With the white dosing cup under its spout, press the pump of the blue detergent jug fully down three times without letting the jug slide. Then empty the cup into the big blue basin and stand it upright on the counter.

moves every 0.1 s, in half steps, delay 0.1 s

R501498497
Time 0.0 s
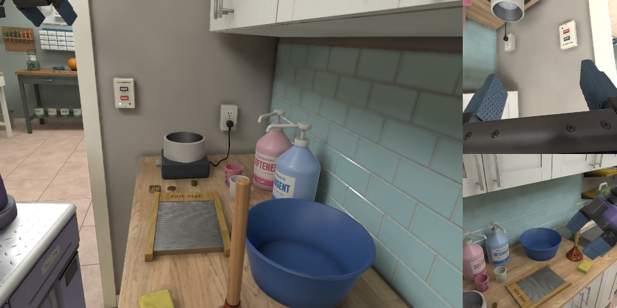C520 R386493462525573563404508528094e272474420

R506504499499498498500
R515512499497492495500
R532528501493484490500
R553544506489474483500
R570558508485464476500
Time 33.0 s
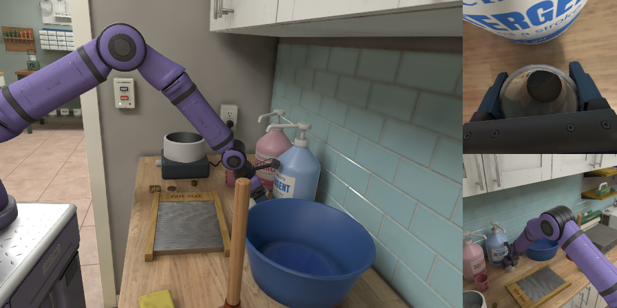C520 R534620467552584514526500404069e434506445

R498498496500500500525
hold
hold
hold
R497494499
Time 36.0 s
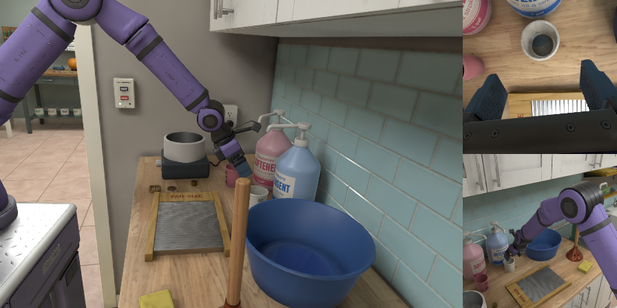C520 R516590462552584514526500404094e412480440

hold
hold
hold
hold
hold
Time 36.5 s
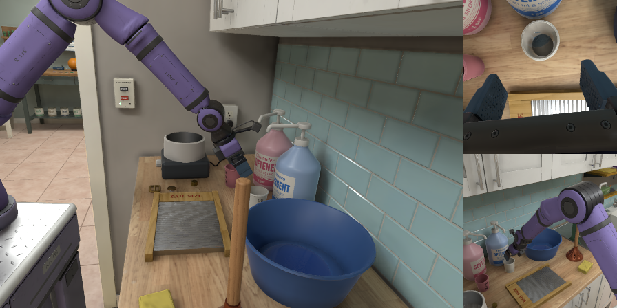C520 R516590462552584514526500404094e412480440

hold
hold
hold
hold
hold
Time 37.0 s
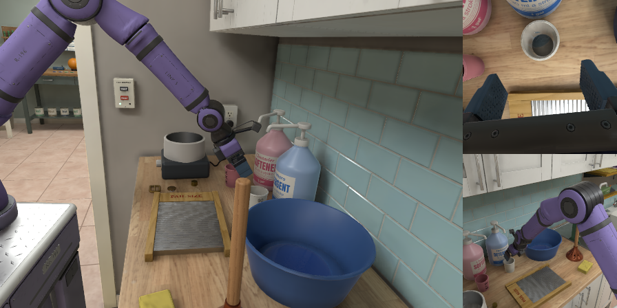C520 R516590462552584514526500404094e412480440

done
